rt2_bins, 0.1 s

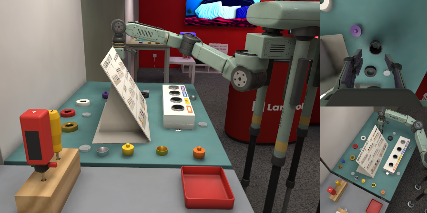R 801 -224 99, 0 0 -100, 0 -100 0, 60. Base. Camera 607 1075 413, -1 -94 -34, -100 0 3

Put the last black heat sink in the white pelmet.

0 130 127 121 128 128 128 126 128 128 128
